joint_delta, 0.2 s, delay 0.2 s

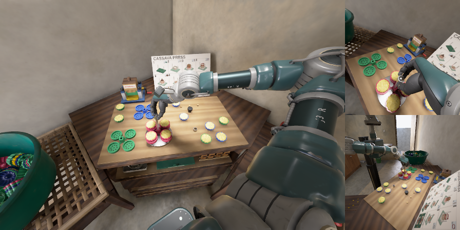R joints -46 113 43 126 -99 38 -121, 480 -149 171, -5 33 -94, 99 17 0, 15, tips 15 32 124, 24 62 125, 6 62 125, -10 43 56, -22 42 51. Torso joints 683. Base. Head -28 46. Camera 123 -43 555, 61 -32 -72, -47 -88 0

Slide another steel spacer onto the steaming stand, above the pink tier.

R447520457497381435581485t501507498i499495499m500497499r500500500l500500500 T498 B500500500 E500500
